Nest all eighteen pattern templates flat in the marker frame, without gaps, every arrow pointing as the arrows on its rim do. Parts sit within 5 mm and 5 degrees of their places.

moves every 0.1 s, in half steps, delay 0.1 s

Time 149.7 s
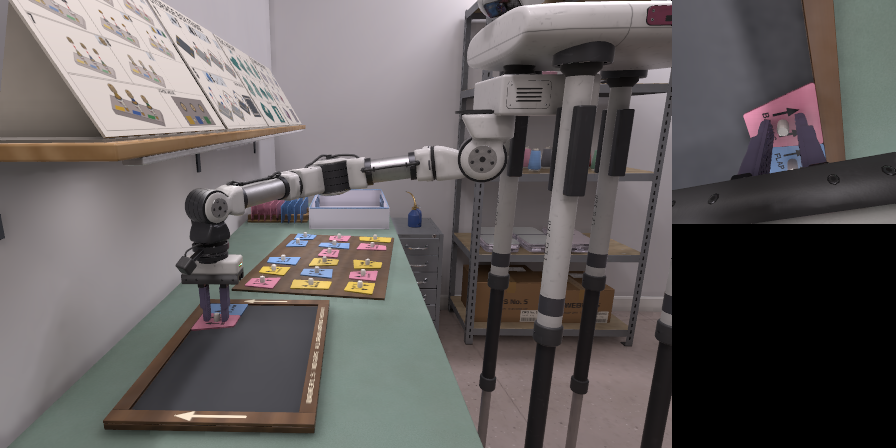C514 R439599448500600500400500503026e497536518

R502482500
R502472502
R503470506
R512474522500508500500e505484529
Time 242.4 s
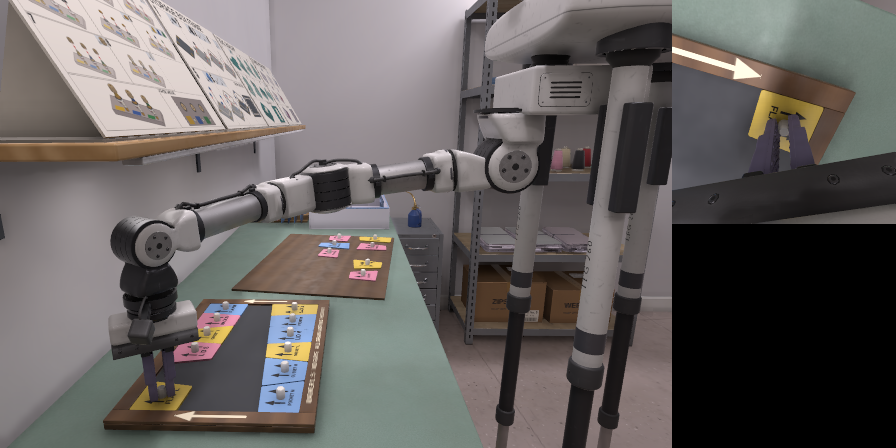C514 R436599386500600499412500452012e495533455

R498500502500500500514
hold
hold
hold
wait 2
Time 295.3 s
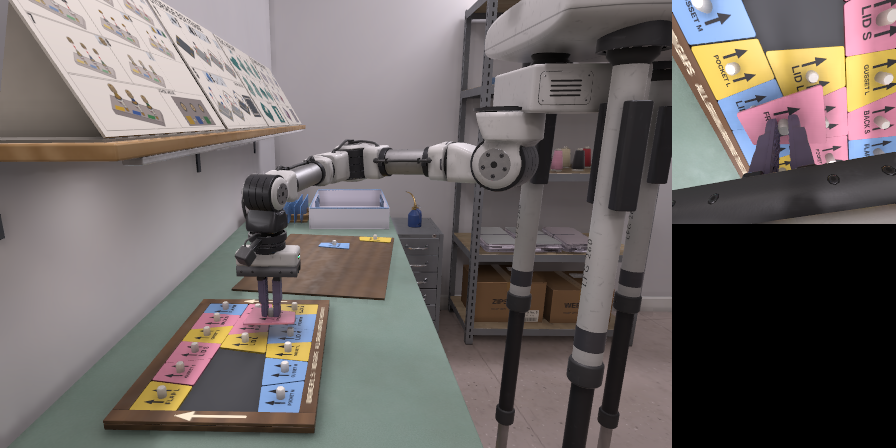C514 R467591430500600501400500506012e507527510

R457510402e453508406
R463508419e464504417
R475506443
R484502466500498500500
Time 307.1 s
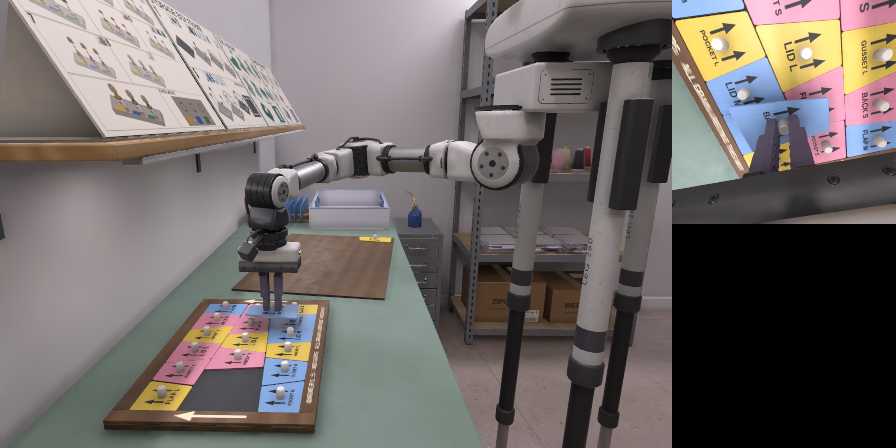C514 R468591439500600501400500506012e514525521

R471506372498498500500e439508390
R472504380e450508393
R473506388500498502500e460504397
R475506402500496502500e469504404
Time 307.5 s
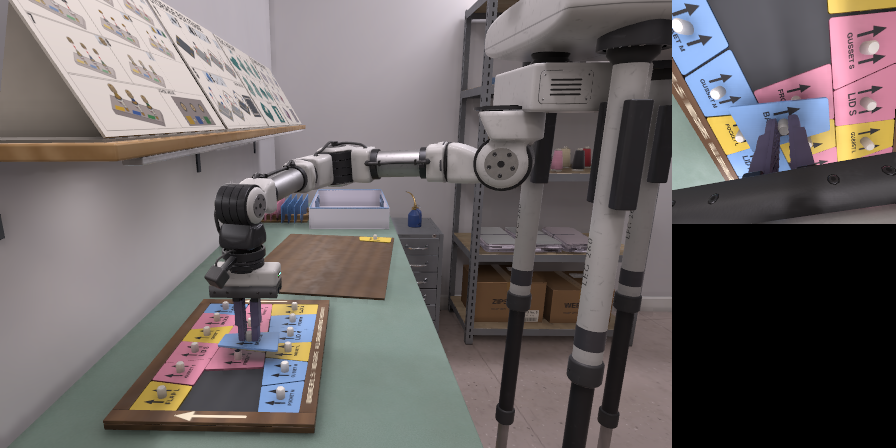C514 R463593412501600501400501505012e500527497

R479506419e479502421
R484502446e488502446
R490502467
R494500483
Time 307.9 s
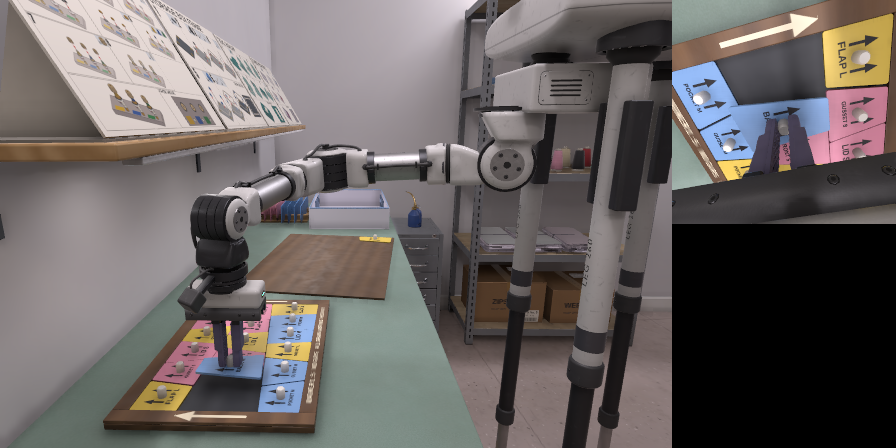C514 R459594396500600501400500503012e495527479

R497502492
hold
hold
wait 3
R500508500
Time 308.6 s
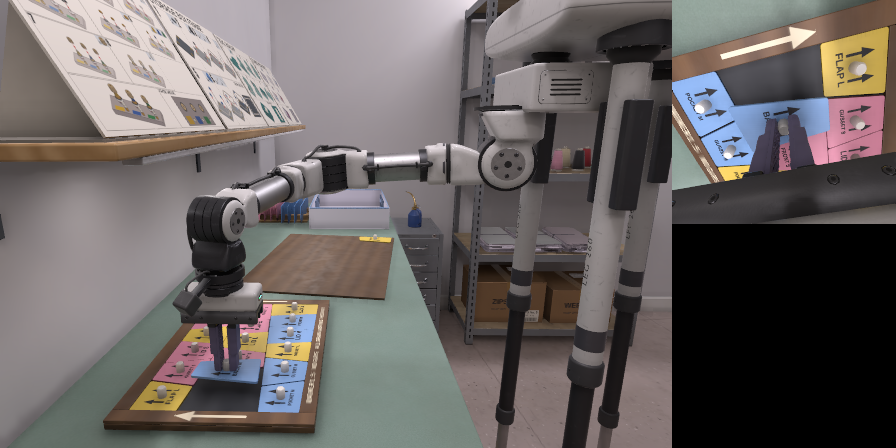C514 R458594395500600501400500503012e495528478

R500516498
R500522498500500498500
R500520500
R500518500
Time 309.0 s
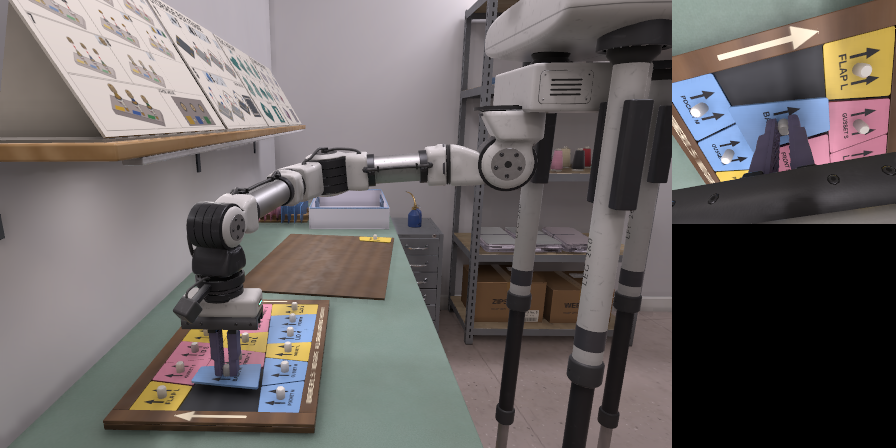C514 R458597395500600501400500503012e495530477

R500512502
R500508504
R499504510
R501502512
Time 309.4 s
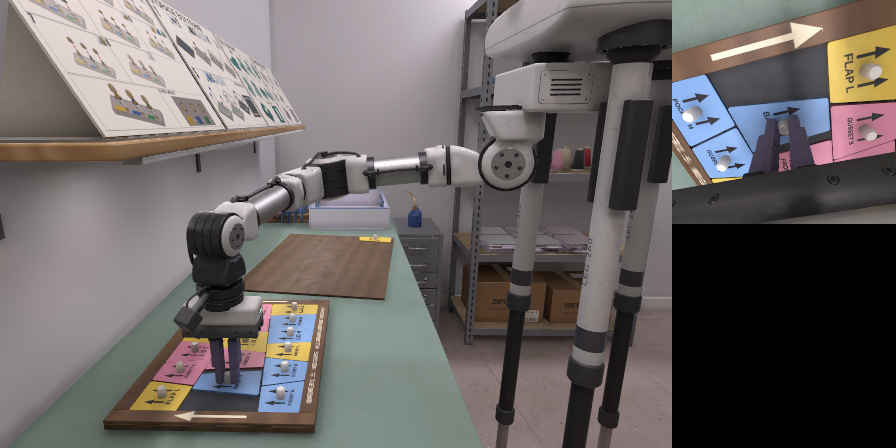C514 R458599396500600501400500503012e495531478

R500502514
R501502510
R501502508
hold
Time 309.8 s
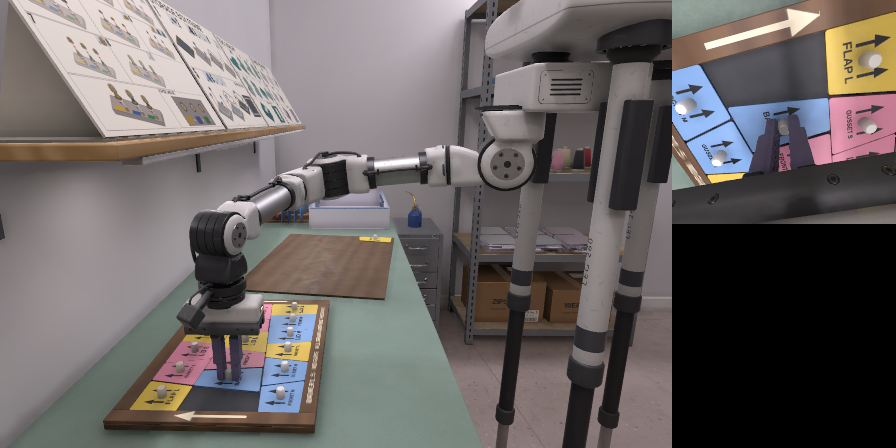C514 R458600398500600500400500503012e496531480

hold
hold
R500502500500500500514
hold
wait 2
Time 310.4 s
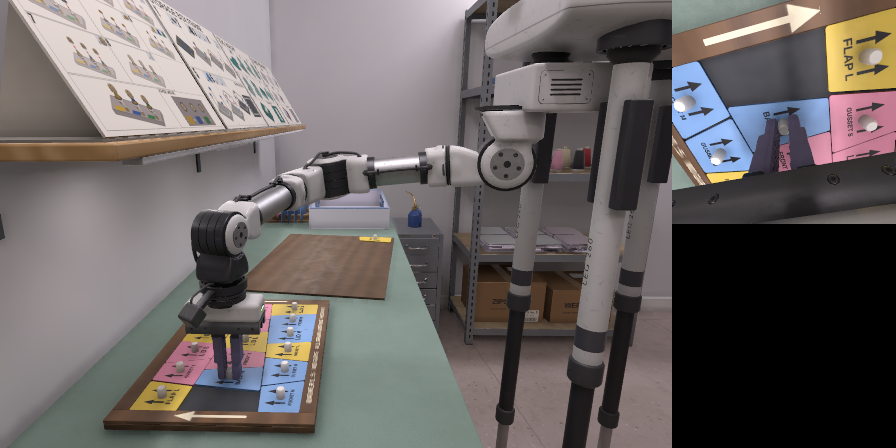C514 R458600398500600501400500503012e496531480

hold
hold
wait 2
R500492500
R500482502
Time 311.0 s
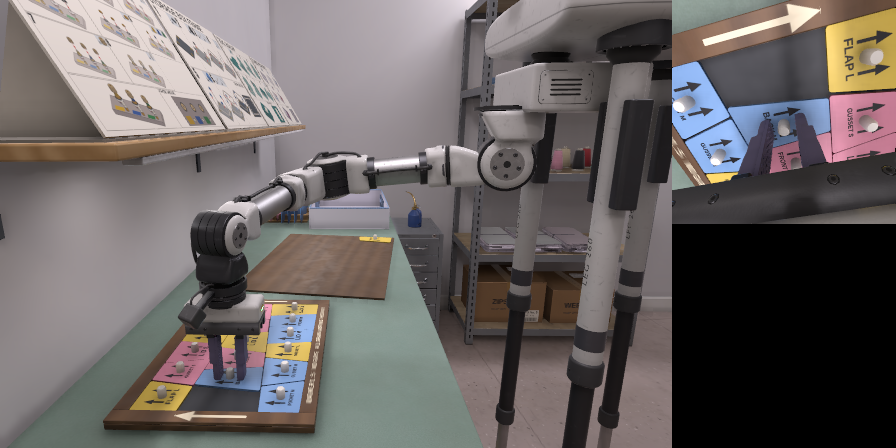C514 R458599398500600501400500503026e496531480

R502472504e499480506
R503468508
R511470525500502500500
R519478547500508500500
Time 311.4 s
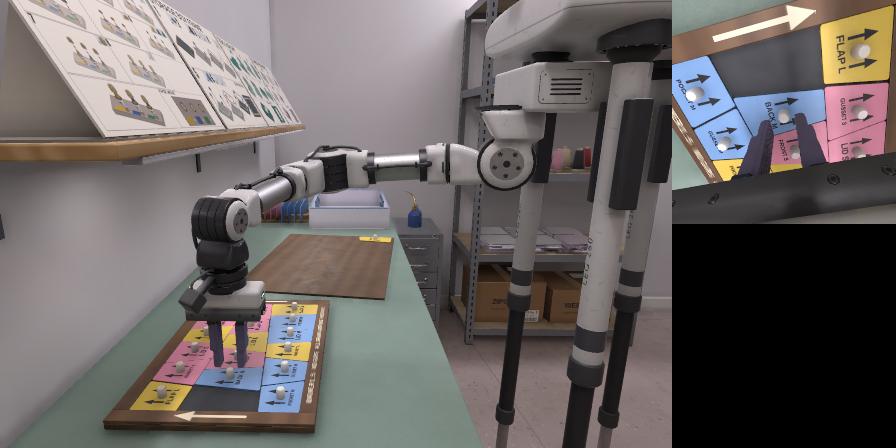C514 R459593401500600500400500504026e496527484

R527484574500514500500e521492577
R535490593500522500500e531490594
R541494610500532498500e543494608
R546498620500538498500e555496613
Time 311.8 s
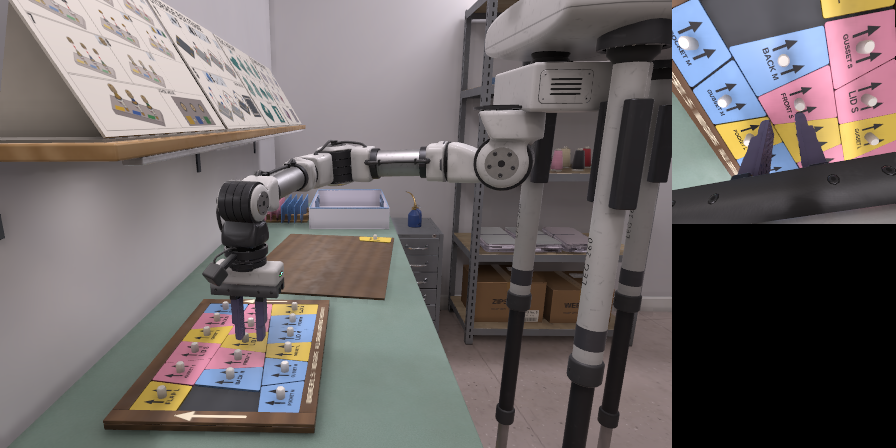C514 R466591419500600500402500519026e502526502

R547502627500546498500e567498615
R549502631500556500500e581498616
R549502631500562500500e590496609
R549504633500568498500e599502600
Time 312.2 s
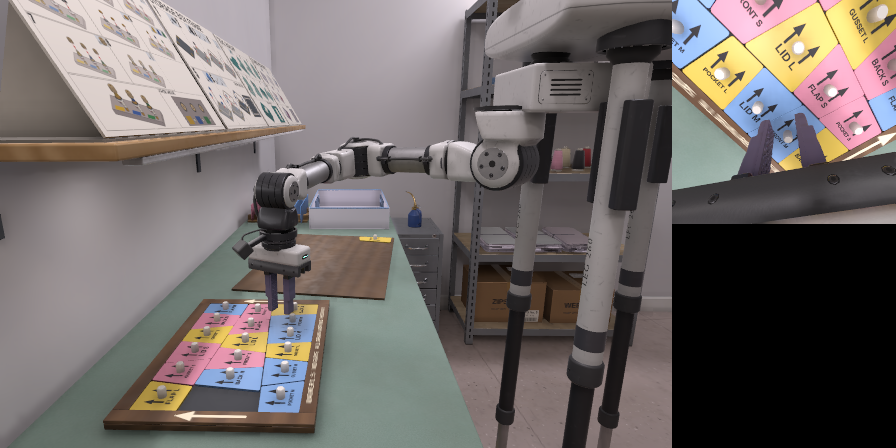C514 R476591446499600500416499555026e519525527

R549504633500570498500e606498591
R549504633500570498500
R549506631502570498500
R547502630502570500500e624498561
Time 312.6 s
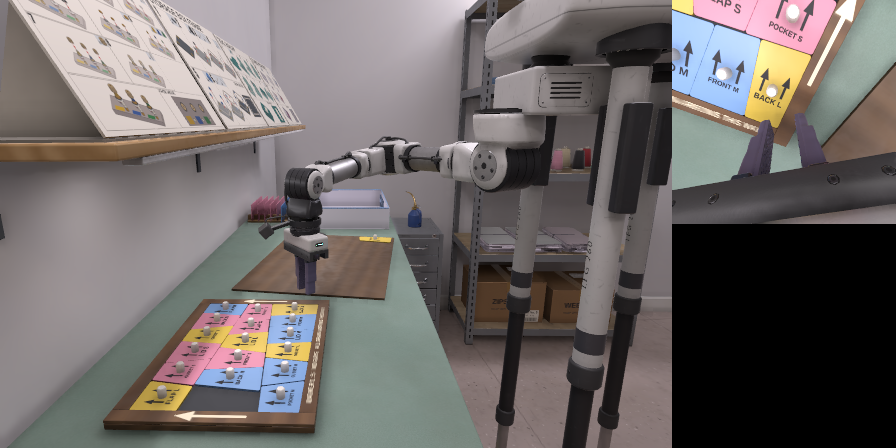C514 R486592474500600500454500589026e543526545

R549504631500570500500e629492552
R549504633500570500500
R549504631500570498500
R547502630500570498500
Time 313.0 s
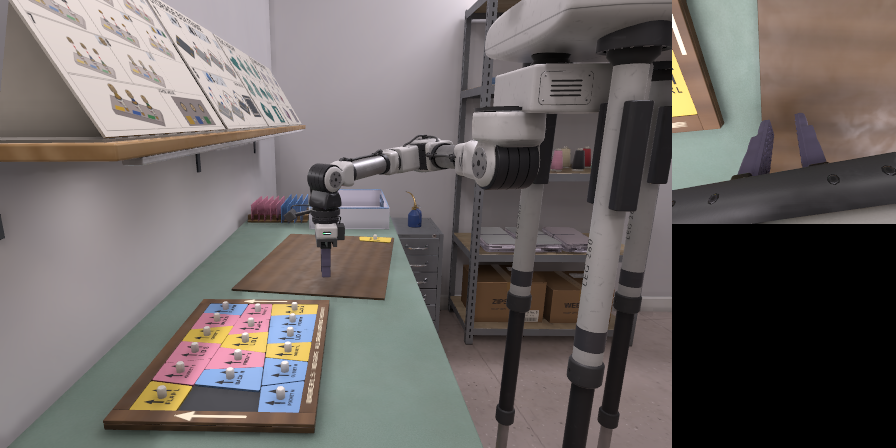C514 R496593501500600500503500600026e570525554

R549502631500570500500e612496507
R549502631502568500500e608490503
R549504631502568500500e593496495
R549506629500570500500e582502492
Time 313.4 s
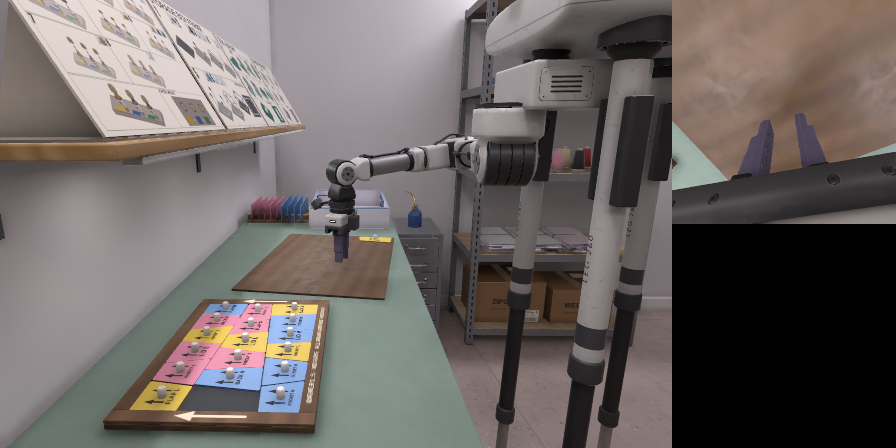C514 R506593529500600500552500586026e593525554

R549500631500570500500e574500489
R549502629500570500500e560502489
R549500631502568500500e548496490
R549504629500568500500e537506490
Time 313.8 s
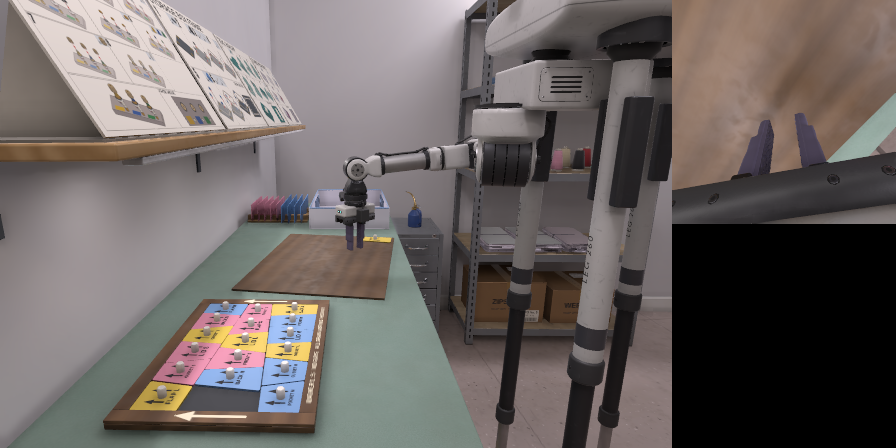C514 R516594556500600500587500549026e606525552

R549498631500564500500e525502493
R549504629502558500500e515504496
R546504624502550500500e508504497
R542502618502542500500e496502502
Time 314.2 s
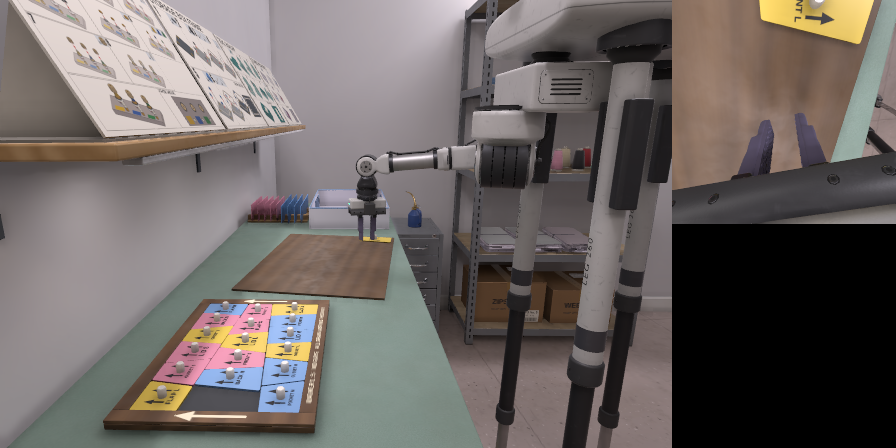C514 R526594583500600500600500508026e610526551

R540502605500534500500e490504503
R534502589502526500500e483504506
R523502563502516500500e483500506
R513502540502510500500
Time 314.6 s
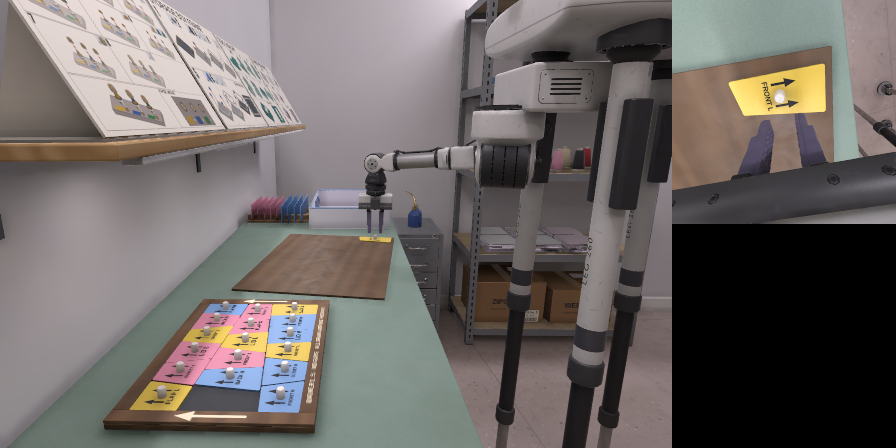C514 R533594602500600500599500488026e608527552

R506500521
R503500510
hold
hold
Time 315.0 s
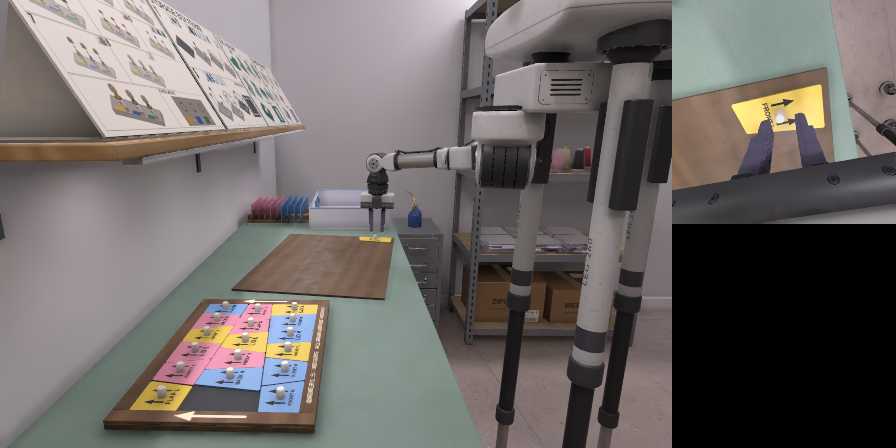C514 R534595605500600501599501486026e607527552

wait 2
R496508502
R494516501498500498500
R494524501
R496526500
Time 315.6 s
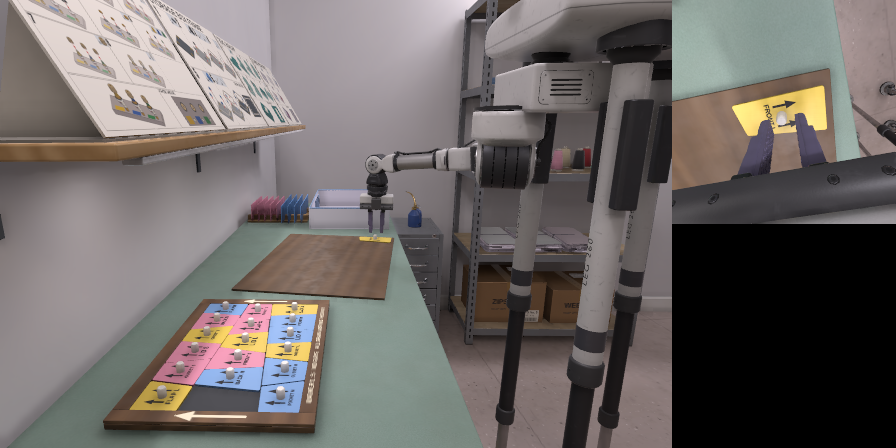C514 R533597606500600500599500486026e605528552

R500522500
R502516500
hold
hold
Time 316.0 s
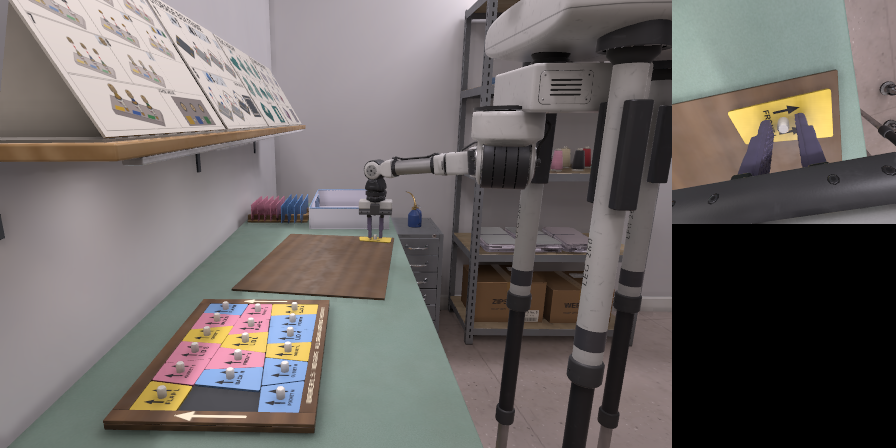C514 R533601605501600500599499486026e605530552

hold
R500500500500500500474
hold
hold
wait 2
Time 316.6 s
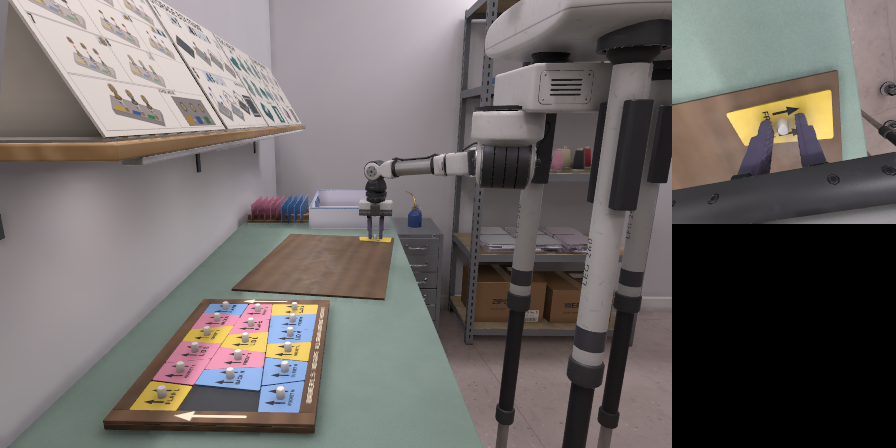C514 R533601605501600500599499486014e605530552

hold
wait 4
R500490500
R500480500
R498468498
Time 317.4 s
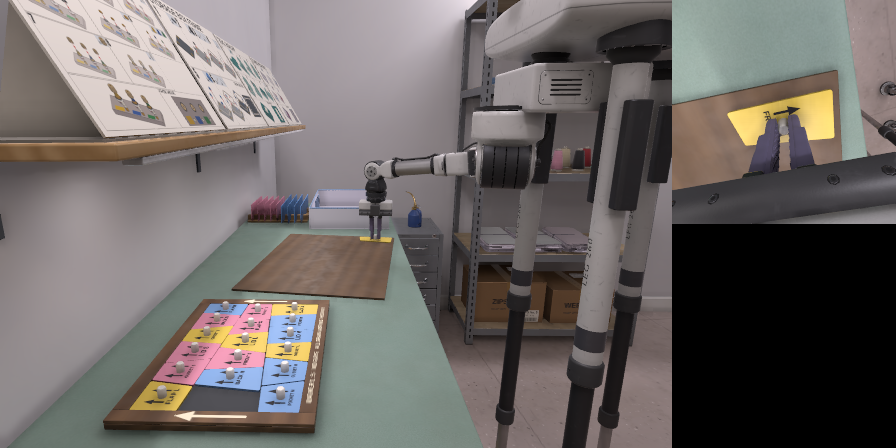C514 R533600605501600500599499486012e605530552

R497464492e504478500
R491464475500498500500e512476497
R483466454500494500500e514478498
R474474428500486500500e521484494
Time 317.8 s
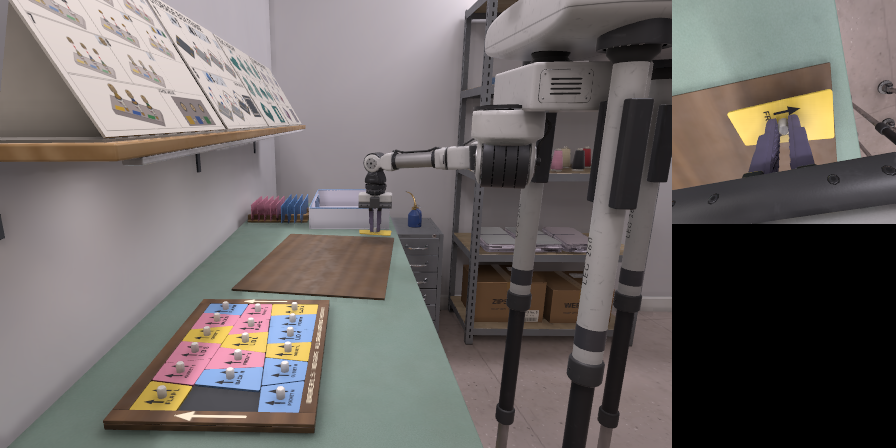C514 R532593602501600500599499487012e607525552

R469480410500480500500e517486496
R462486393500474500500e515492496
R458492382498466500500e506494499
R455496374498458500500e494496501
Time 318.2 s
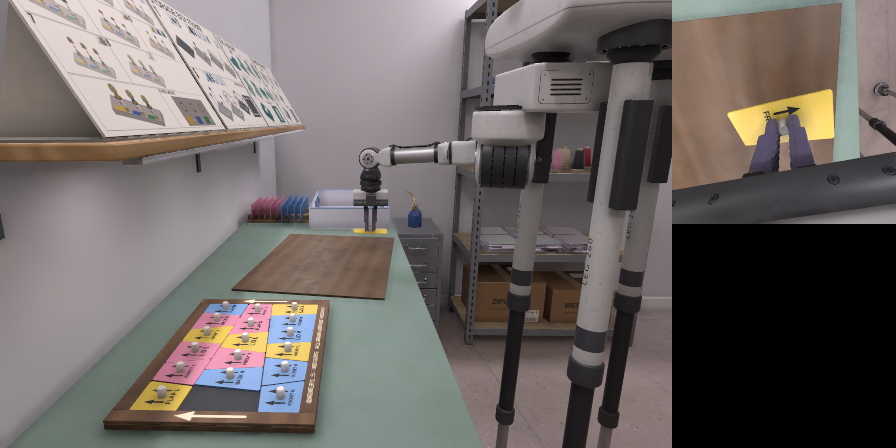C514 R525588582500600501600500503012e610523551

R455500370498450500500e485500504
R453500368498444500500e475500507
R453504368498438500500e463502510
R453504368498434500500e452500512
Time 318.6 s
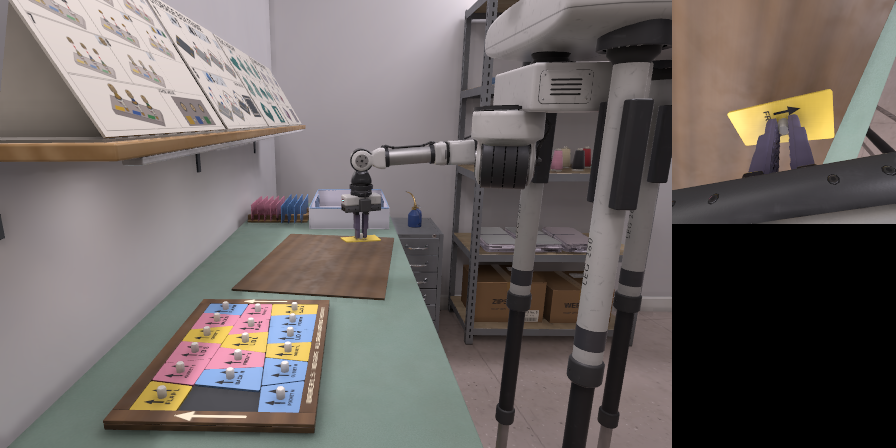C514 R516588555500600501592500539012e605523552

R455504368498434500500
R455504368500434500500
R453504370500434500500e414502510
R453504370498434500500e403500504
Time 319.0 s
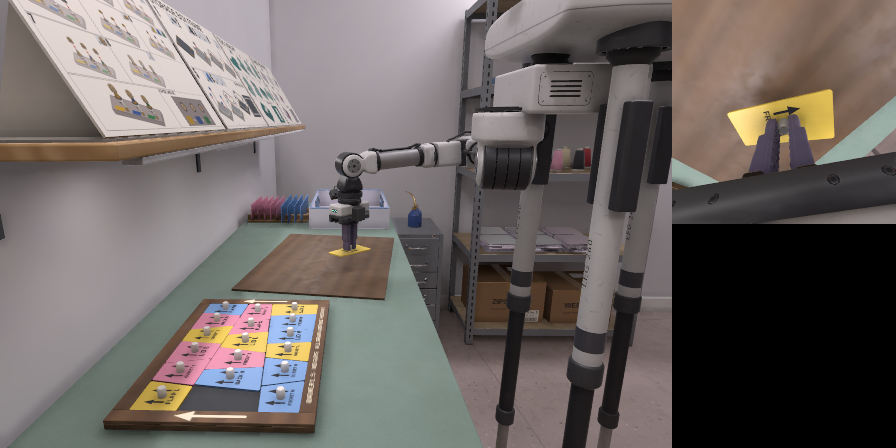C514 R507589527500600501563499577012e590523555

R453502370498436500500
R455502368500436500500
R455504368500434500500e379506484
R453502368498434500500e371502470
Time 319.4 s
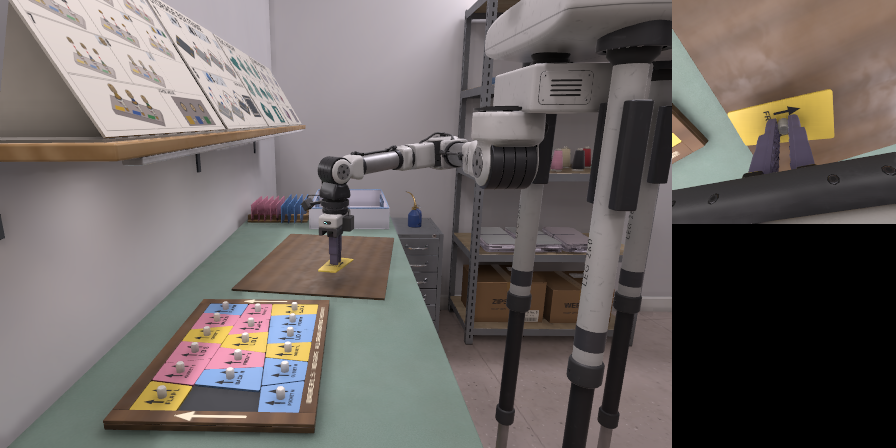C514 R497590499500600501520499598012e566524553

R453500370498434500500e368502458
R455500370500434502500e369504446
R455500370500434502500e375506437
R455500368498436500500e378506425
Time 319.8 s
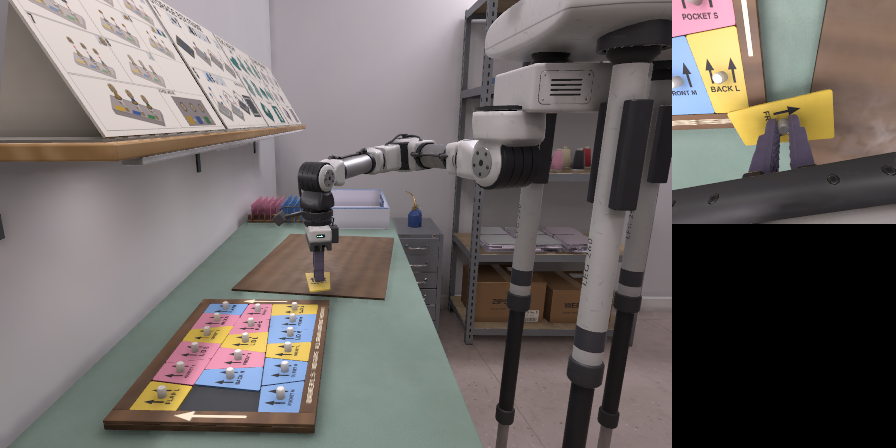C514 R488590472500600501472499596012e538525542

R453500368498436500500e383502414
R455504368500434502500e392504407
R455504370500434502500e401506398
R455504370498436500500e412504393
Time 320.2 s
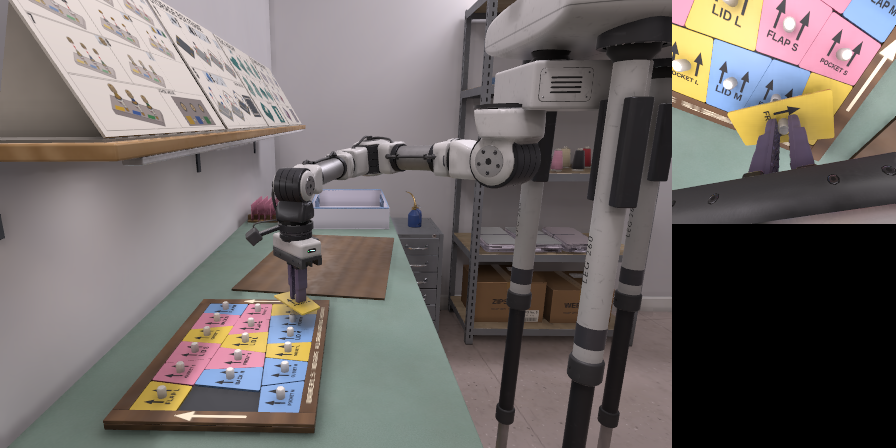C514 R479591444500600501431499572012e515526522

R453502370498438500500e423504388
R455504370500442502500e432504381
R455506372500448502500e442502378
R454508378500454502500e454502380
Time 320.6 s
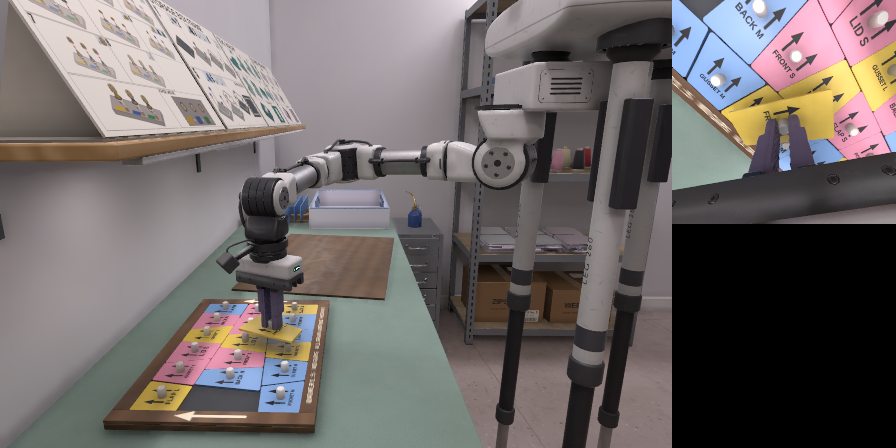C514 R470591416501600501407500536012e500526497

R455508384498462502500e466508383
R462508397498470502500e476508394
R468508416500476502500e485508408
R475506441500486502500e492502435
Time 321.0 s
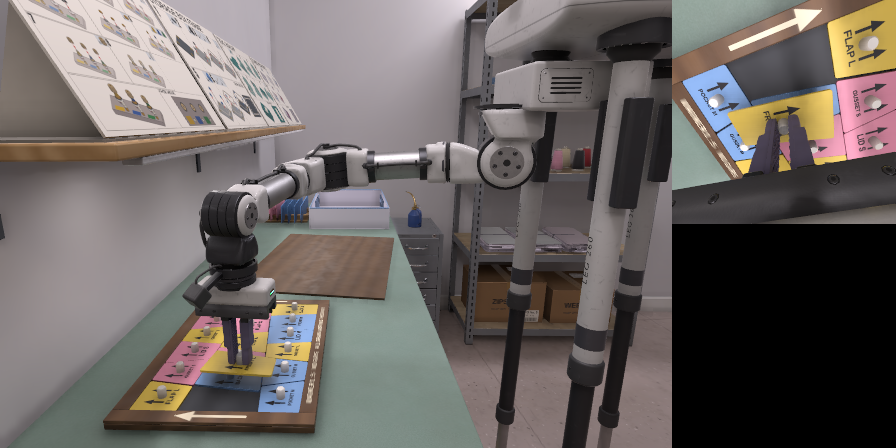C514 R462593393500600501400500509012e495528474

R482504464498492502500
R490502483
R495500493500498500500
R498500498
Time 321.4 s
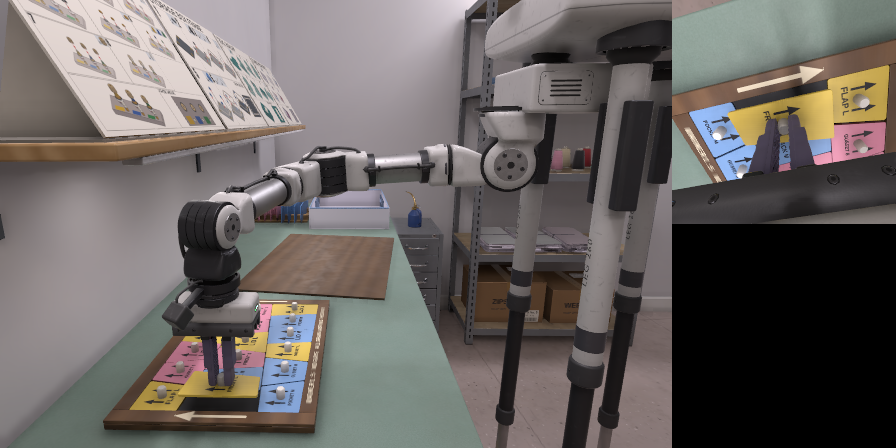C514 R459594385500600500400500503012e494528468

hold
hold
hold
hold
R498508500
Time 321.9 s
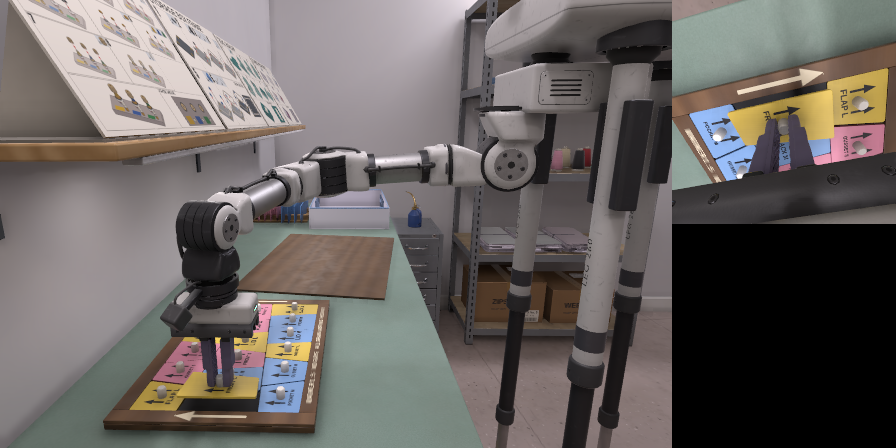C514 R459594385500600500400500503012e494528468

R498516500
R500522500
R500520500
R500518500
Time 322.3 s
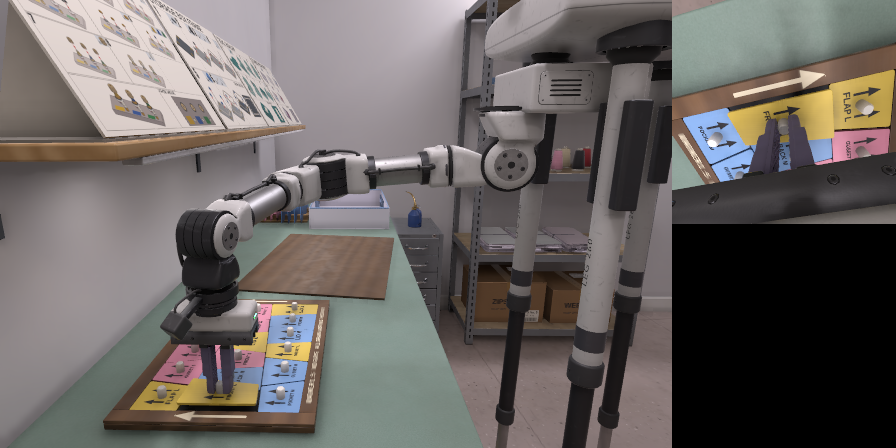C514 R458598385500600501400500503012e494530468

R500514500
R500508500
hold
R500502500
